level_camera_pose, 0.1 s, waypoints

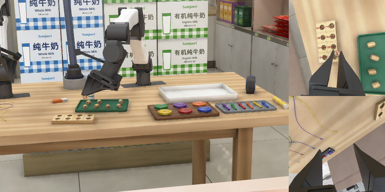R -509 374 1662, 15 88 -45, 94 -27 -21, 75. L -214 407 1622, -47 87 -12, 28 28 92, 15. Camera 496, 0 25 97, 100 2 0
R373593666515588455594473479075 L446602656453587488528528592015

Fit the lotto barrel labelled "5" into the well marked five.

L445605652444582492511517598013
